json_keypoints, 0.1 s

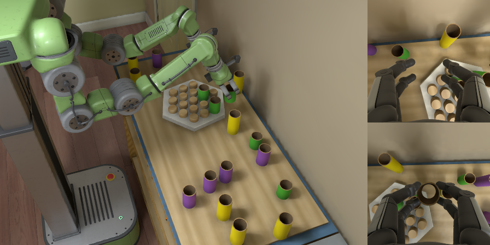R 658 -139 183, 46 -1 -89, 1 -100 1, 28, tips 19 -22 146, 18 22 146, -18 22 146, -18 -22 146. L 665 88 152, 45 -4 -89, -10 -100 -1, 56, tips 19 36 147, 18 -36 147, -18 -36 146, -18 36 146. Base. Camera 146 -1099 1165, 22 64 -74, 95 -32 0
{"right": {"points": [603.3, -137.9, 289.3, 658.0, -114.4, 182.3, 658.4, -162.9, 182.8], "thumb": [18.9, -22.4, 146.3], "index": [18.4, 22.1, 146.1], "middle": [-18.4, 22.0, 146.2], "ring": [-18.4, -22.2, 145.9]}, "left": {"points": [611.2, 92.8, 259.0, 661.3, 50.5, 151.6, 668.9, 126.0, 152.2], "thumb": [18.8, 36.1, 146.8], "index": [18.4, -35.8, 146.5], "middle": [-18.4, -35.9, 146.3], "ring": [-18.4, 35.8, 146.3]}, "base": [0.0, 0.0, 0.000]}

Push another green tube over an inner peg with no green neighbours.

{"right": {"points": [563.5, -113.1, 285.5, 615.5, -95.5, 177.5, 616.9, -129.1, 177.9], "thumb": [18.6, -11.6, 142.6], "index": [18.4, 7.6, 141.3], "middle": [-18.4, 6.6, 141.4], "ring": [-18.4, -9.4, 141.9]}, "left": {"points": [640.2, 134.6, 254.8, 693.2, 94.3, 147.9, 696.8, 170.9, 148.3], "thumb": [18.8, 35.8, 146.8], "index": [18.4, -36.8, 146.5], "middle": [-18.4, -35.8, 146.3], "ring": [-18.4, 35.5, 146.3]}, "base": [0.2, -0.1, 0.000]}
